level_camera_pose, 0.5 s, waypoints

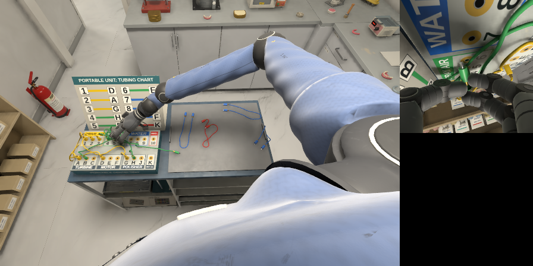R -421 805 482, -78 59 -23, 6 -29 -95, 0, tips 0 -10 160, 15 11 160, -15 3 161. Base. Head -25 58. Camera 899, 0 85 52, 100 0 0
R395701370422559477506471405000t500500500i500500500m500500500 B500500500 E500500

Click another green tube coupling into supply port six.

R394703368422559477506471405000t500504497i500498499m500497498 E501500
